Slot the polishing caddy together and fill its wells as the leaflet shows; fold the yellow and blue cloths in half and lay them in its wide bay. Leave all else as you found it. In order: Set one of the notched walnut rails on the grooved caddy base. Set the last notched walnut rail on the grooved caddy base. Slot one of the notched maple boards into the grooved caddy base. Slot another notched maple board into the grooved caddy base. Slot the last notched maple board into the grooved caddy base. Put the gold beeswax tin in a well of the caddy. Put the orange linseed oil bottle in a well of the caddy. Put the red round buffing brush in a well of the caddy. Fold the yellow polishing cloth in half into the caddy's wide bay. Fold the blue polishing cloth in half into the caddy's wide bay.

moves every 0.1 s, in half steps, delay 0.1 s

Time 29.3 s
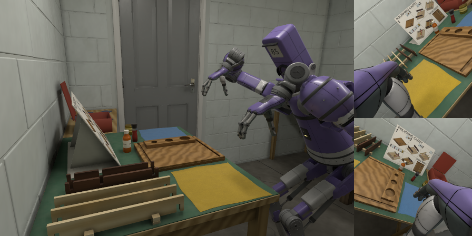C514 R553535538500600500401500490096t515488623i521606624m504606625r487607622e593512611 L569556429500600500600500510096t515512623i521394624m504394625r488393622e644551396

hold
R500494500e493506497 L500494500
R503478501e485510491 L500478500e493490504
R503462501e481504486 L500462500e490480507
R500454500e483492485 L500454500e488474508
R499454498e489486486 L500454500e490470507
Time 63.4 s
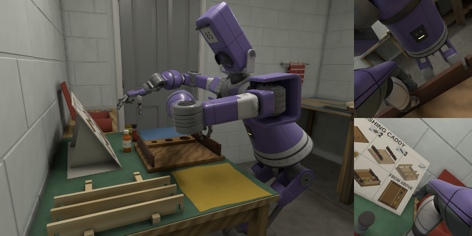C514 R437559545469595494409469473096t515488623i524605624m506606625r490540566e529521607 L535584501504600505409506460002t515461624i524444625m510443625r491466567e510539419

hold
L500500500
hold
hold
hold
L499498498
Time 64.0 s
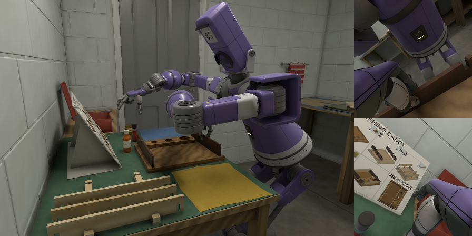C514 R437559545469595494409469473096t515488623i524605624m506606625r490540566e529521607 L535583501504600505409506460003t515461624i524444625m510443625r491466567e510539419

L499494498
L500490500
L500486500
L500490500501500502500
L499496498502500503500
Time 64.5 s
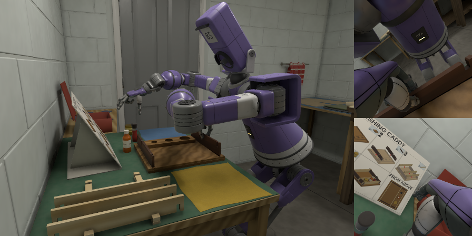C514 R437559545469595494409469473096t515488623i524605624m506606625r490540566e529521607 L535581501504600505409505460003t515461624i524444625m510443625r491466567e510538419

L499502498504500502500
L500506500
L500508500
L500510500
L500510500
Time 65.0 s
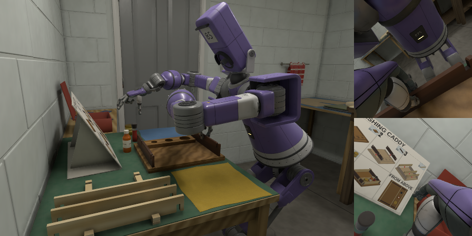C514 R437559545469595494409469473096t515488623i524605624m506606625r490540566e529521607 L534582501503600507409505460002t515461624i524444625m510443625r491466567e510539418

L498514501
L498518501
L500500500
L497498499
hold
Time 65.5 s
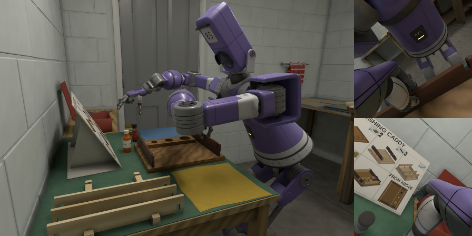C514 R437559545469595494409469473096t515488623i524605624m506606625r490540566e529521607 L535582501503600507409505460002t515461624i524444625m510443625r491466567e510539418

hold
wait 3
L499498498
L499494498501498497500
L499492498503496493500
L499496498503494491500
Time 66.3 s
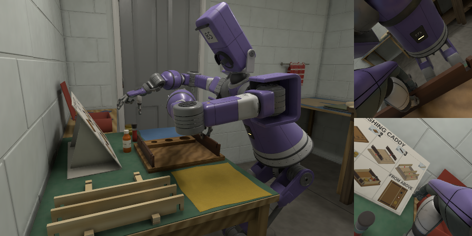C514 R437559545469595494409469473096t515488623i524605624m506606625r490540566e529521607 L534582500503600507409506459002t515461624i524444625m510443625r491466567e510539418

L499500498503496493500
hold
L500502500
L500506500
L500510500
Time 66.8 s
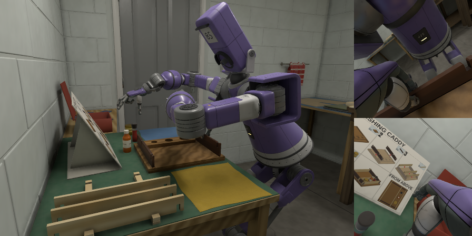C514 R437559545469595494409469473096t515488623i524605624m506606625r490540566e529521607 L534582500508599509410511457002t515461624i524444625m510443625r491466567e511542416

L500510500
L500510500
L500510500
L498512501
L497516499500500500500
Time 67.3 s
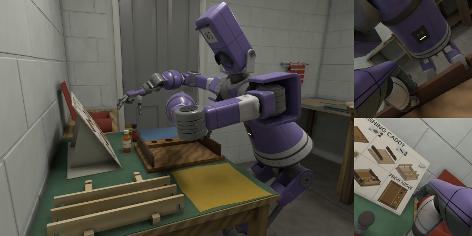C514 R437559545469595494409469473096t515488623i524605624m506606625r490540566e529521607 L535584500508599509410511457002t515461624i524444625m510443625r491466567e511543416

L497520499
L498500501
hold
hold
L500500500
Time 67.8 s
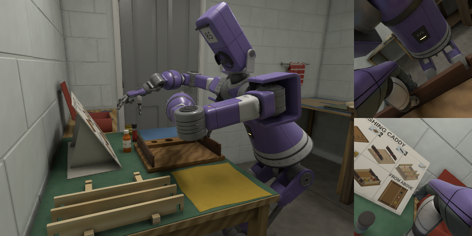C514 R437559545469595494409469473096t515488623i524605624m506606625r490540566e529521607 L534584501508599509410511457002t515461624i524444625m510443625r491466567e511543416

hold
hold
L499498498
L499494498
L500488500
L500486500
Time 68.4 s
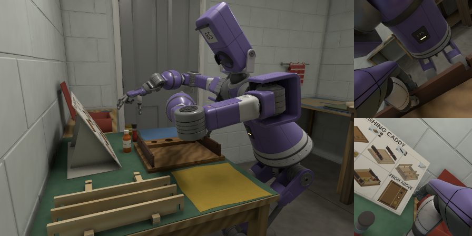C514 R437559545469595494409469473096t515488623i524605624m506606625r490540566e529521607 L534583500508599509410511457002t515461624i524444625m510443625r491466567e511542416

L500490500501500502500
L500496500502500503500
L501502497503498505500
L499506498
L500510500502500499500
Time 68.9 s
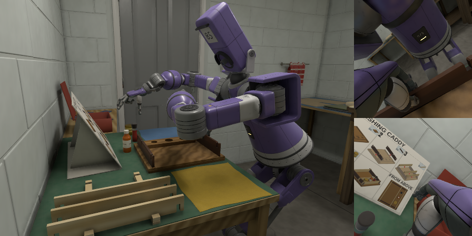C514 R437559545469595494409469473096t515488623i524605624m506606625r490540566e529521607 L534582500505599511410509456002t515461624i524444625m510443625r491466567e512542415

L500510500
L500510500
L500514500
L500518500
L499522498
